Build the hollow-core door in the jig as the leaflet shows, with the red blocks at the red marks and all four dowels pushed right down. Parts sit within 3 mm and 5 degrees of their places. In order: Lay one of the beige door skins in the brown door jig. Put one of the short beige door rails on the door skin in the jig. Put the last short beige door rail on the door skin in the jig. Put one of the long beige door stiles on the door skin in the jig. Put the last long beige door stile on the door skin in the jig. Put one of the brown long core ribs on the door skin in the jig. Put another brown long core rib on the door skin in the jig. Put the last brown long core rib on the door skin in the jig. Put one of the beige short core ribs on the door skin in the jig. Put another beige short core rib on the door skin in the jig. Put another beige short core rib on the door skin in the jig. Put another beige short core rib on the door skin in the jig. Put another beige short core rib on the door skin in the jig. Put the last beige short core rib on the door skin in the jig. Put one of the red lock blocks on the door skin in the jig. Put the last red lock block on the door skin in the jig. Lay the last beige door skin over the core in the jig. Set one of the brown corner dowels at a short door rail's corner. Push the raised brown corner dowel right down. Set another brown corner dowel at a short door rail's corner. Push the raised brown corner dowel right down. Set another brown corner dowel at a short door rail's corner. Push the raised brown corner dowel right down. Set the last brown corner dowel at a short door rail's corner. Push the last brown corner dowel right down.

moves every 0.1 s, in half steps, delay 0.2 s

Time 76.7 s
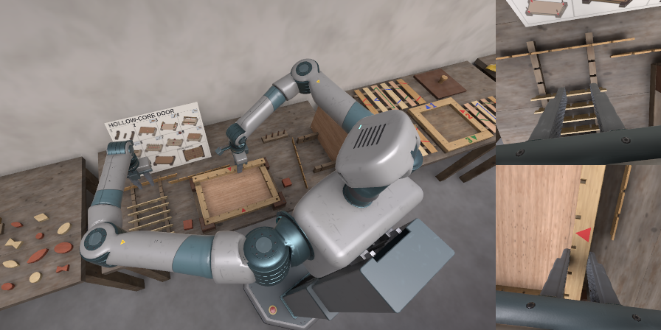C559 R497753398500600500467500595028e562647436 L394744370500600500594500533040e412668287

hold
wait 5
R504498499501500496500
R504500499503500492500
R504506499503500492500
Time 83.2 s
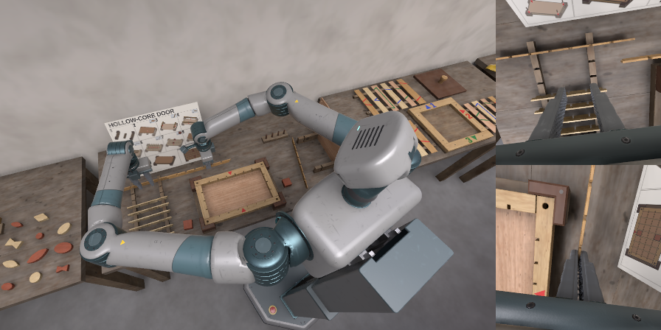C559 R462752401499600501467499595003e542653421 L394744370500600500594500533040e412668287

R656496438
R653506440
R634514447
R607522458
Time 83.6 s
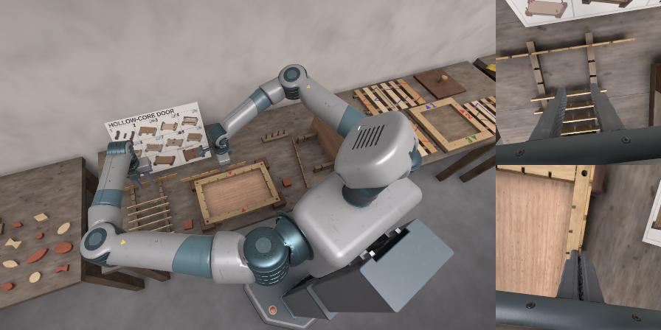C559 R481749393499600501467499595003e551646428 L394744371500600500594500533040e412668287

R570530471
R541536483
R519528492
hold
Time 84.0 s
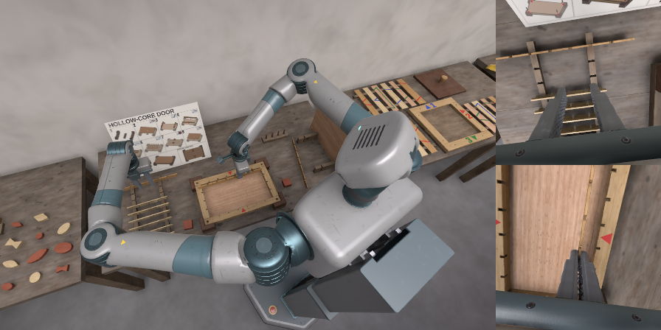C559 R500753385499600500467499595003e558647433 L394744370500600500594500533040e412668287

hold
hold
hold
R504502501
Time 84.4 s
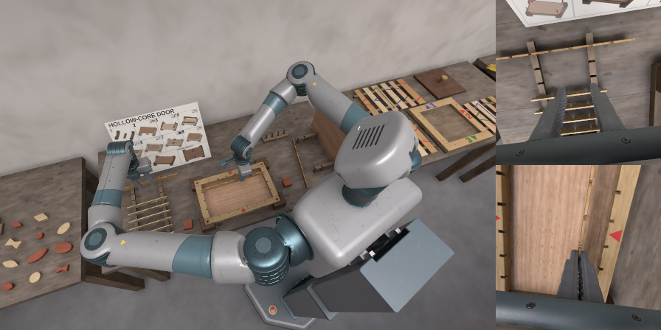C559 R501756385500600500467500595003e559648433 L394744371500600500594500533040e412668287

R504508501
R504514501
R502520500e493512495
R502522498
R502524498
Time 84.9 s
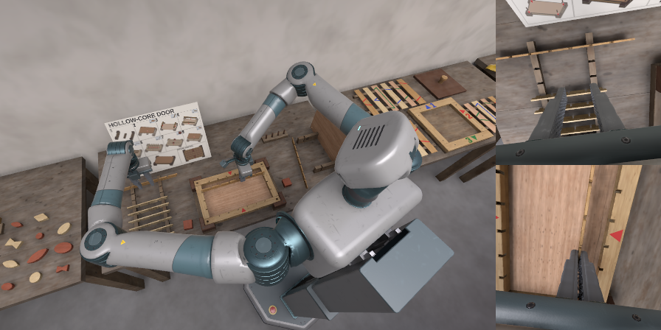C559 R501757385500600500467500595003e559649434 L394744370500600500594500533040e412668287

R504526499
R504526501
R502520500
hold
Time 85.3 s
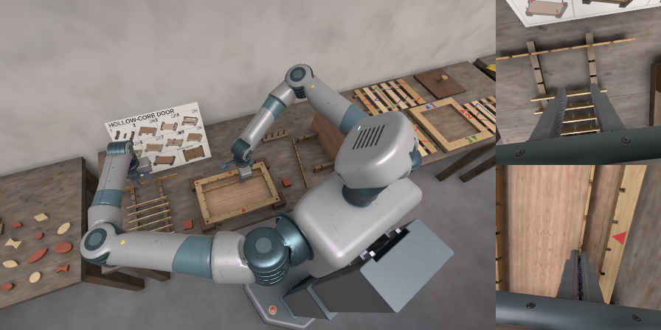C559 R501761385500600500467500595003e558652433 L394744370500600500594500533040e412668287

hold
hold
R504502501500500500511
hold
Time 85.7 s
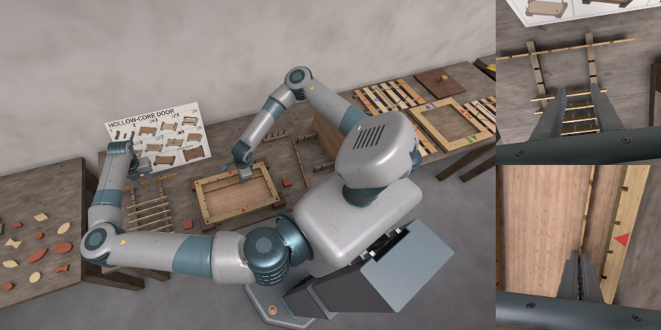C559 R501763385500600500467500595003e558653433 L394744370500600500594500533040e412668287

hold
hold
R504478499 L499496504500514500490
R504442499 L492498511500538500500
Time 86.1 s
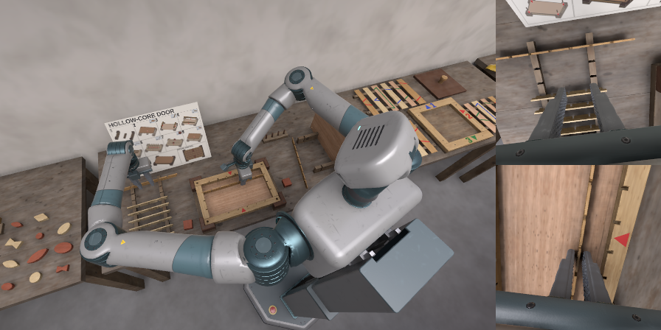C559 R501764385500600500467500595014e558653433 L394744371500600500594500533040e412668287

R521416511 L485500520500566500500
R552410533e556428532 L478500527500590502500
R591424559 L473502533500606502500
R620442581 L471502534500614502500
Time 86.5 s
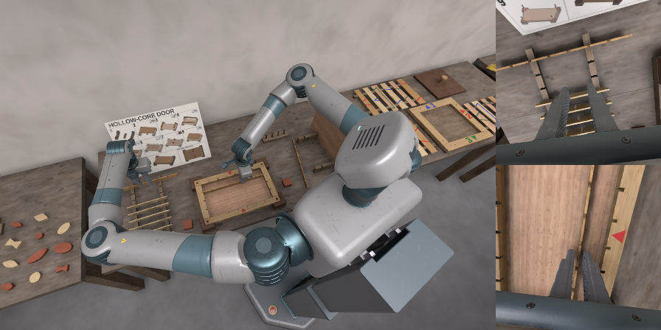C559 R503755386500600500467500595014e561646435 L392744372501600500599499512030e413668291

R639458591 L471504536500618502500e511498554
R647470596 L471506536502620500500e510494558
R651478595 L471508534502618500500e512498558
R651484595 L469510532502616500500
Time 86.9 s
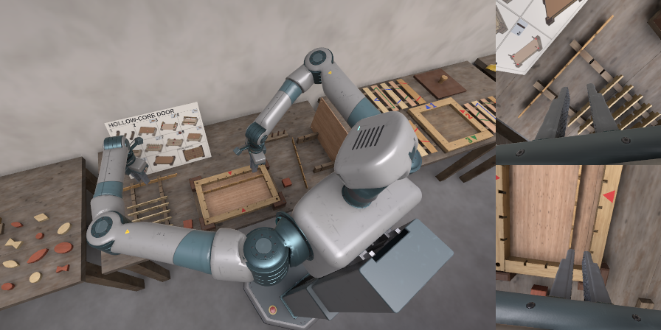C559 R521746398499600500467500595014e584638445 L388745378500600499588499453030e414668298

R650488597 L476516527502600502500
R650492597e696506514 L481522522502574502500
R650496597e698520500 L490524513500546502500
R649500597e704540487
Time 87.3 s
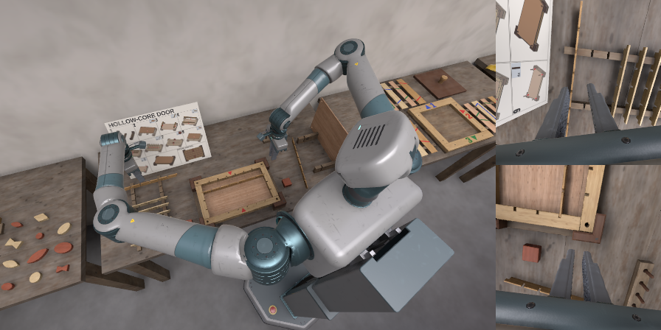C559 R544744413499600500467500595014e614635450 L383748383501600500546500411030e416669306

R636502587e683542476
R612502569
R578500547
R543500526
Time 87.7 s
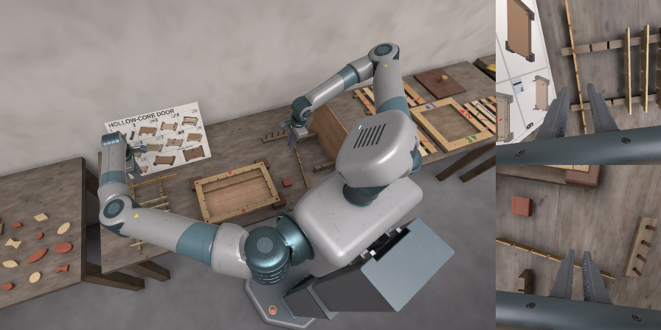C559 R567744428499600499467500595014e645641447 L382750385500600500533500405030e417670308

hold
hold
hold
hold
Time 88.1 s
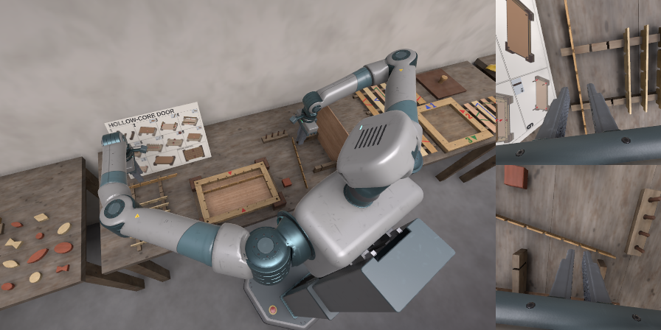C559 R574744433499600500467500594014e651642445 L382750385500600500532500405030e417670308

hold
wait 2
R498498498 L501498496
hold
hold
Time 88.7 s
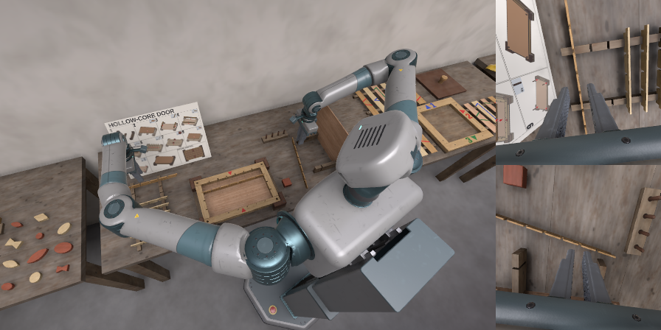C559 R574744433500600500467500595014e651642445 L382750385500600500533500405030e417670308

hold
hold
L500530498
L500562498
L500588498
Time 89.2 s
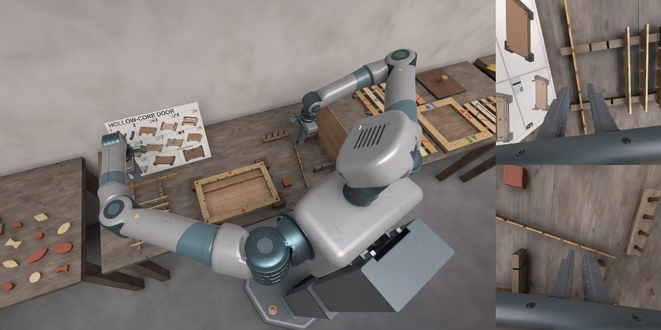C559 R574744433500600500467500595014e651642445 L382751384500600500533500405030e417670307

L500588500
L500572498
L502548498
L502526498
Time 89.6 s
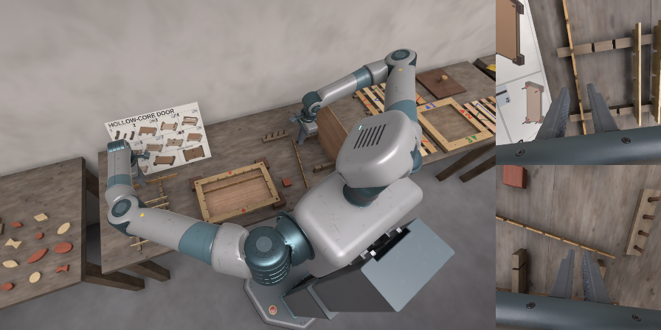C559 R574744433500600500467500595014e651642445 L381765384500600499533499405030e420677311

L502510498
hold
L502498498502500500470
hold
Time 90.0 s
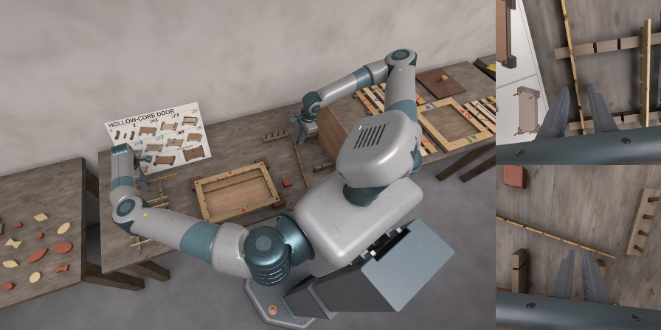C559 R574744433500600500467500595014e651642445 L382768384500600500533500405030e420679311

hold
hold
hold
hold
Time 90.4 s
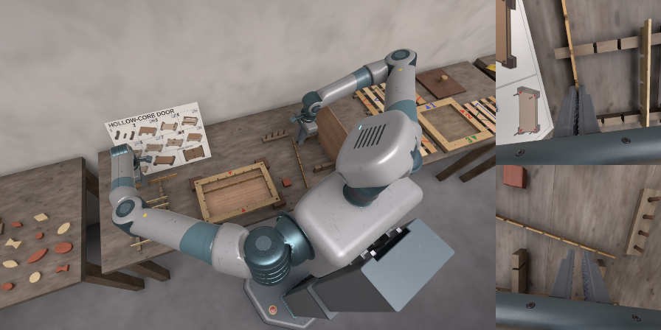C559 R574744433500600500467500595014e651642445 L382768384500600500533500405003e420679311

L500464498
L504432499e487460494
L514400498e480448481
L535394495e478444471
L574414490e480462457
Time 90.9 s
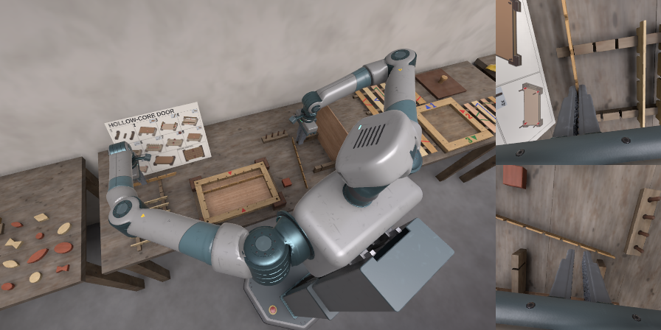C559 R574744433500600500467500595014e651642445 L382761385500600501533501405003e418674308

L613442485
L644468481
L658480479
L666486478498500498500
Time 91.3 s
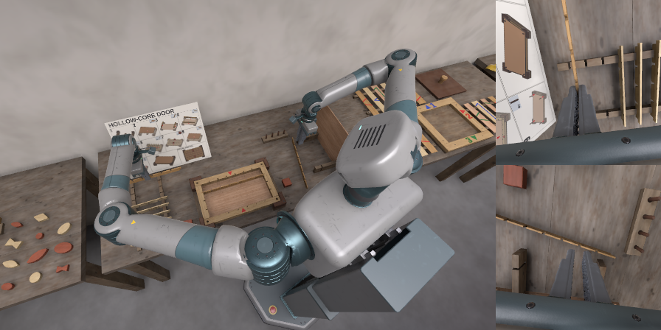C559 R574744433500600500467500595014e651642445 L396750383499600501533501405003e415669300

L668488480
L668492480e500504498
L668494480
L666498480
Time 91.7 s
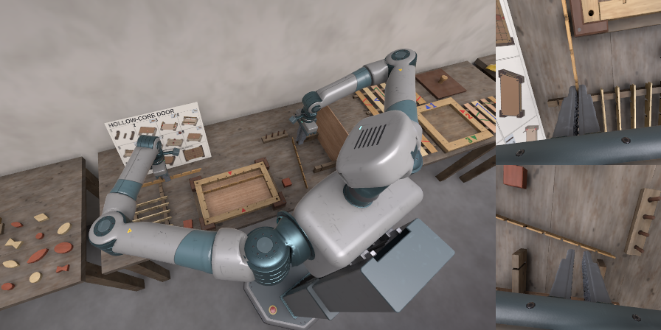C559 R574744433500600500467500595014e651642445 L418748380499600501533501405003e414670295

L668500478
L668504478
L666504478
L666506480
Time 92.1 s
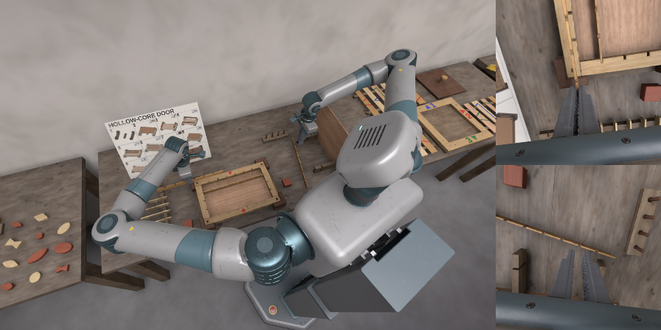C559 R574744433500600500467500595014e651642445 L448748376499600500533501405003e415672298

L666508480
L664510480
L660510481
L638514482
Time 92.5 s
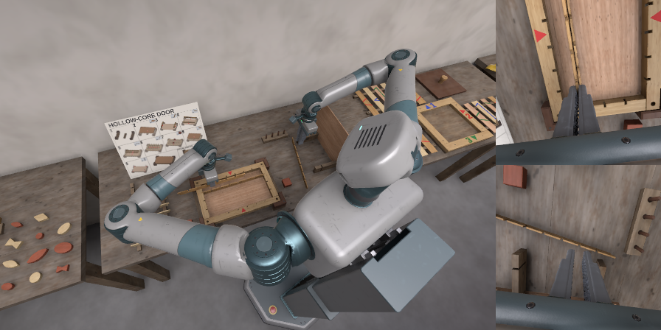C559 R574744433500600500467500595014e651642445 L474749373499600500533500405003e419678309

L611518485e538534566
L570526489
L539532493
L517526496
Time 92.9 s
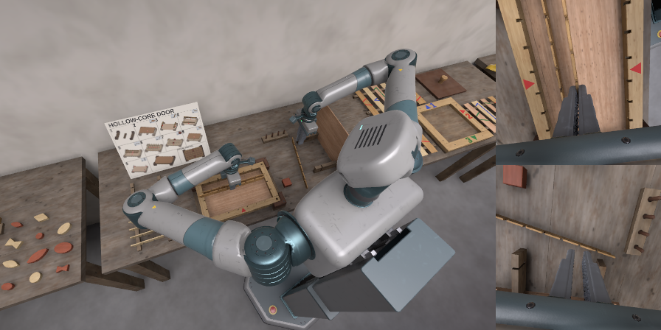C559 R574744433500600500467500595014e651642445 L491751371499600500533500405003e424683318

L506516497
hold
hold
hold
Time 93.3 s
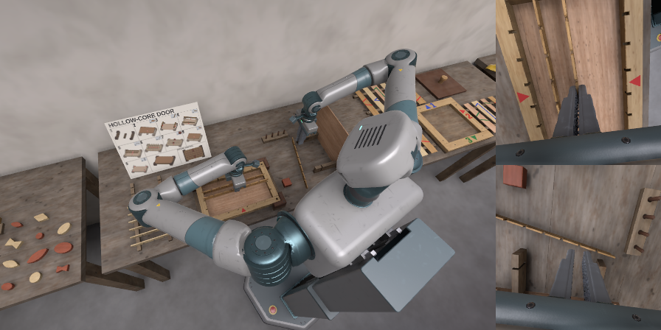C559 R574744433500600500467500595014e651642445 L495755371500600500533500405003e427686321

hold
hold
L498498498
L496500497
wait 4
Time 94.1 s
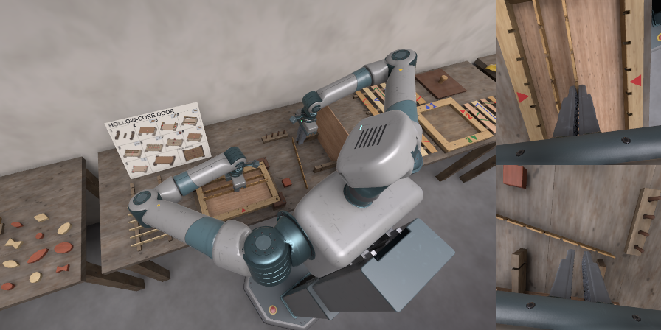C559 R574744433500600500467500595014e651642445 L494756371500600500533500405003e427686320

L500502498
L500506498
L500514498
L500518498
L501522496
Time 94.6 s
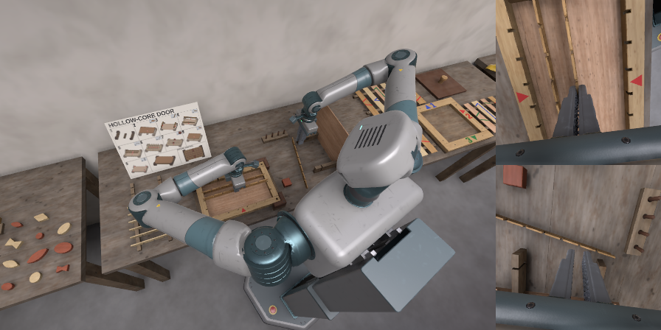C559 R574744433500600500467500595014e651642445 L494757371500600500533500405003e427687320

L501524496
L500526498
L500526498
L500520498
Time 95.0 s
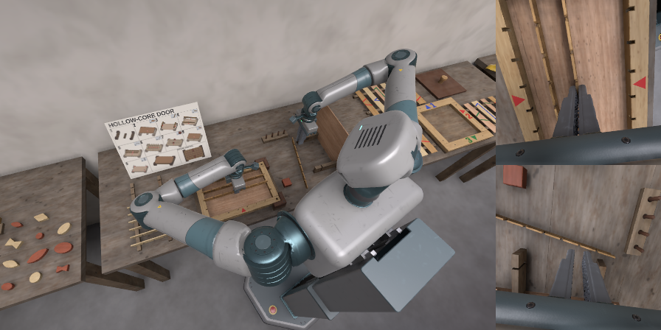C559 R574744433500600500467500595014e651642445 L494760371499600500533500405003e427689320

hold
hold
hold
L504508499
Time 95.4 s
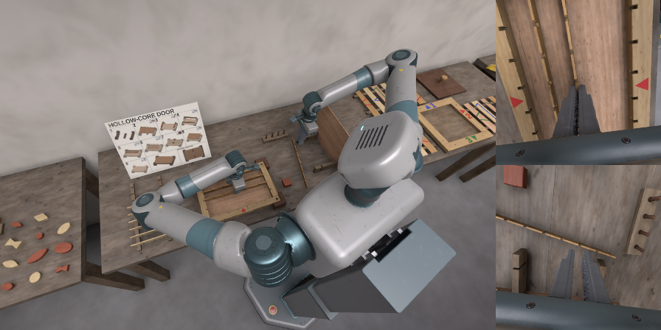C559 R574744433500600500467500595014e651642445 L494761371499600500533500405003e428689320

L506504501
L510502501
L512502502
hold
hold
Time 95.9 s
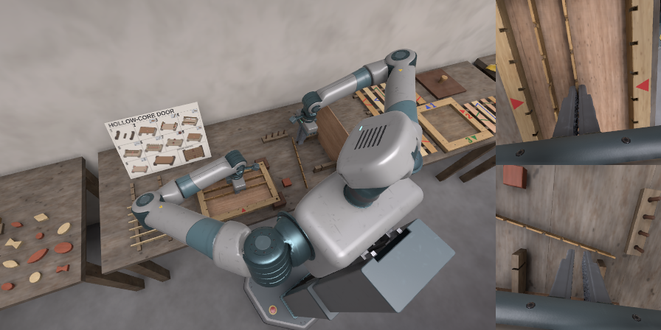C559 R574744433500600500467500595014e651642445 L495761371500600500533500405003e428690320

L508500499
L508504499
L504508499
L502512498
L498510498
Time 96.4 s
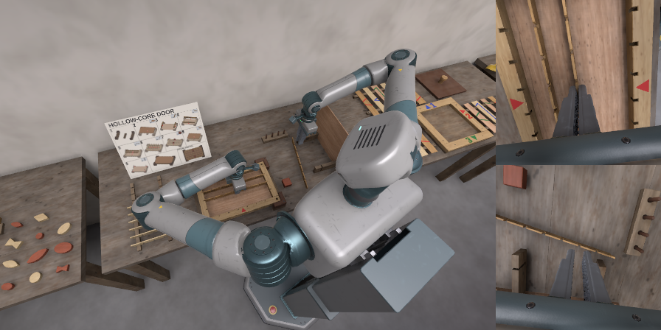C559 R574744433500600500467500595014e651642445 L495762371500600500533500406003e428690320

L497508496
hold
hold
hold
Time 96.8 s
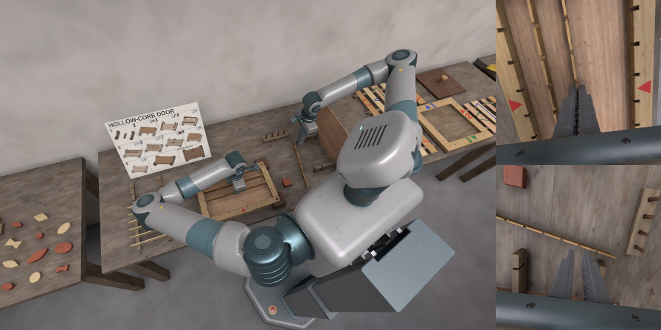C559 R574744433500600500467500595014e651642445 L495763371500600500533500405003e428690319

L497506496500500500511
hold
hold
L500494498
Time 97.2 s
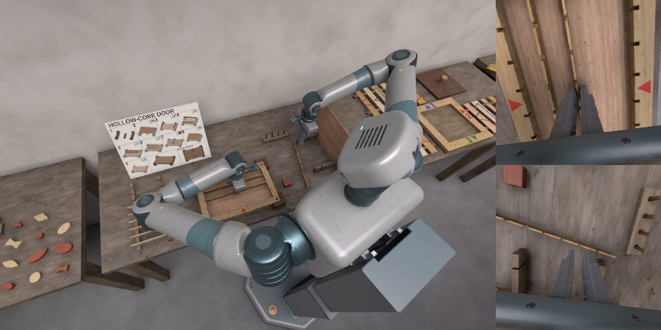C559 R574744433500600500467500595014e651642445 L495763371500600500533500405014e428690319

L500492498
hold
hold
hold
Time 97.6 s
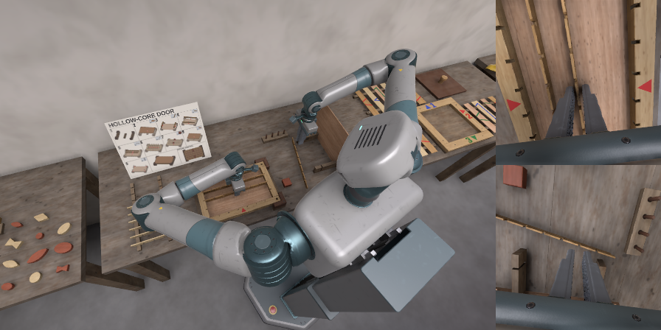C559 R574744433500600500467500595014e651642445 L494763371500600500533500405014e428690319

L500498498500500500486
hold
hold
L500498498
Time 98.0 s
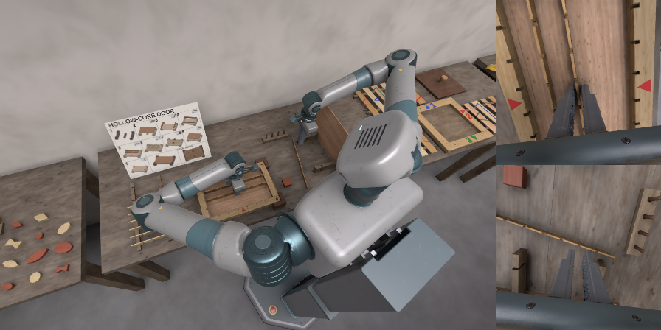C559 R574744433500600500467500595014e651642445 L494763371500600500533500405003e428690319

hold
L498498498
hold
hold
L497498496
L497498496
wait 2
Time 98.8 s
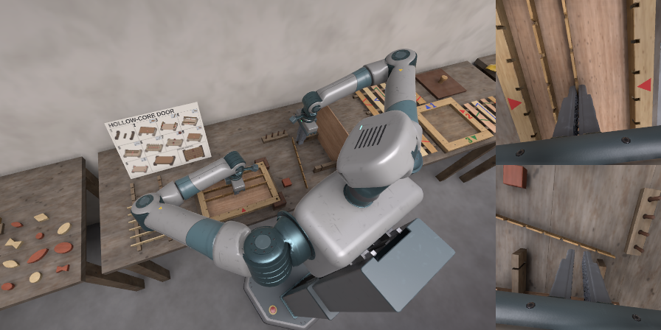C559 R574744433500600500467500595014e651642445 L494763371500600500533500405003e427690318

hold
L498498498500500500511
hold
hold
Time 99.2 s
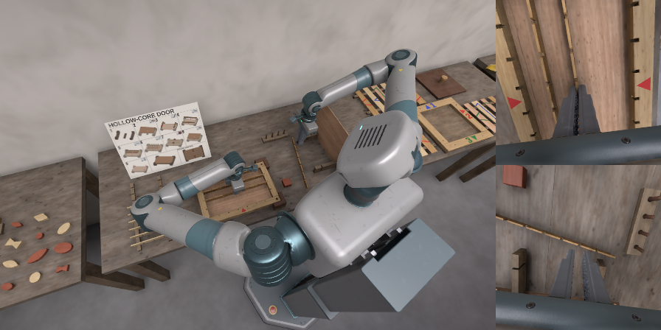C559 R574744433500600500467500595014e651642445 L494763371500600500533500405015e427690318

hold
R501500492500488500516 L500482498
R502502486500468500500 L499450496
R505504474500442500500 L479424489
R506504467500420500500 L449414473
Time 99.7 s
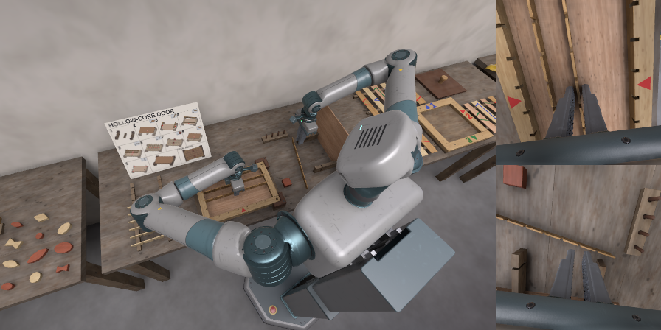C559 R574744433500600500466500594016e651642445 L494762371500600500533500405014e427690318

R507506461500406500500e498516502 L411426458
R508508459502398500500 L381446442
R508510457502394500500 L360464433
R508512457502394500500 L352472430
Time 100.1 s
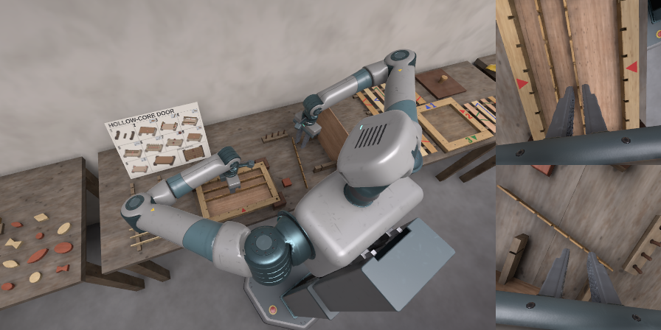C559 R575745428500600500429500571030e651644445 L485749367500600500533500405014e420680308

R510514457500396500500 L348478429e464444348
R509516461500398500500e492520503 L348482429500500502500
R508520467500414500500e492524503 L348484429
R507526477500440500500e492526503 L348488429
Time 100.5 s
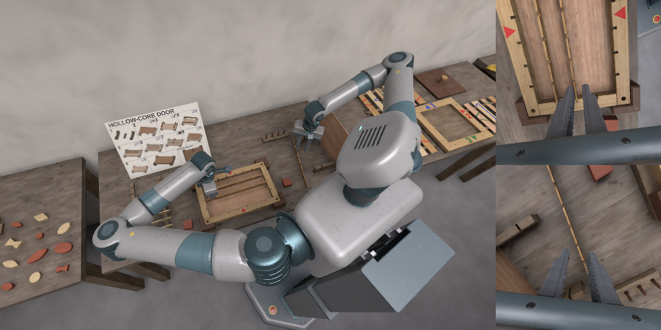C559 R576747421500600500402500521030e650645445 L462745357501600500532500405014e412671284

R504526484500466500500e494524503 L348492427
Re496518503 L348496427
L348498429
L350498429
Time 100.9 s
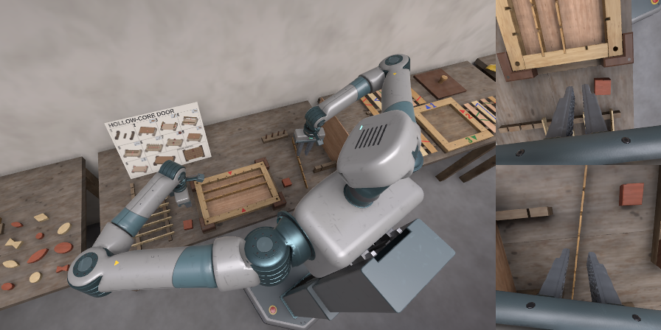C559 R577751418500600500401500489030e649648446 L441744347500600500532500405014e412666268

L367500438
L392500447
L426498464
hold
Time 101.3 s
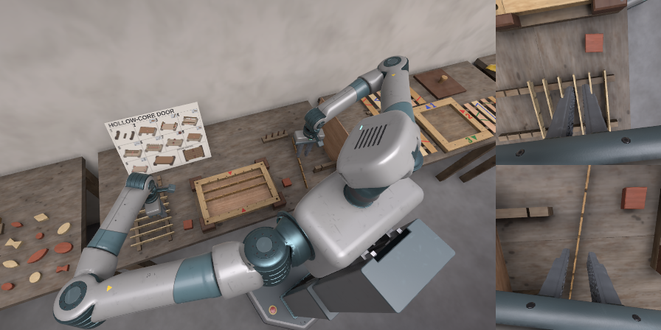C559 R577752418500600500401500487030e649649446 L414744336501600500532500405014e414661251

L485498492
hold
hold
hold
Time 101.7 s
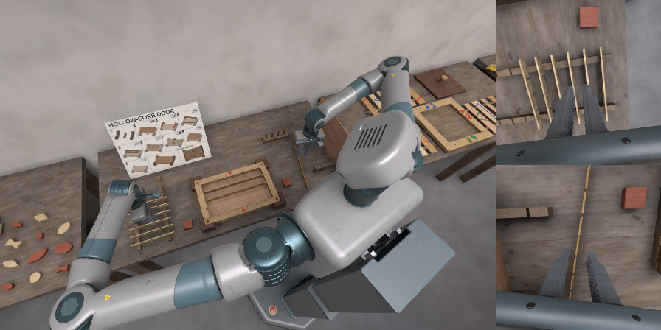C559 R576752418500600500401500487030e649649446 L407744332500600500532500405014e414660249

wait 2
L504496501
R504500501
hold
L504498501
hold
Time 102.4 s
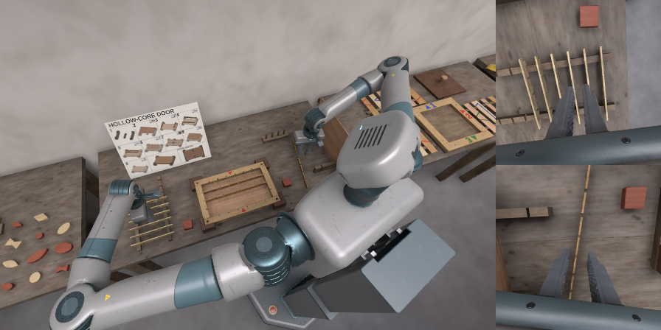C559 R577752418500600500401500487030e649649446 L407744333500600500532500405014e414660249

hold
hold
R502532498 Le500514502
R502564498500498500500
R504588499
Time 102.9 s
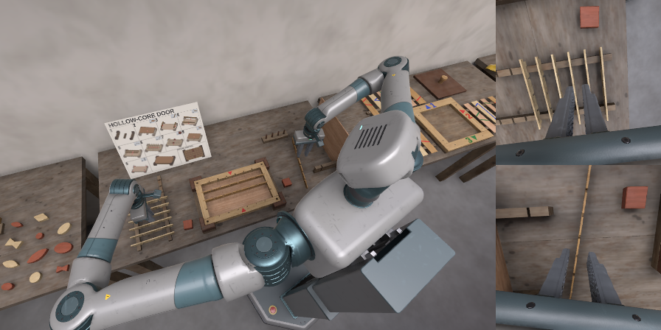C559 R577752418500600500401500487030e649650446 L407744333500600500532500405014e414661249

R502588500
R504572501
R502550498
R502528498
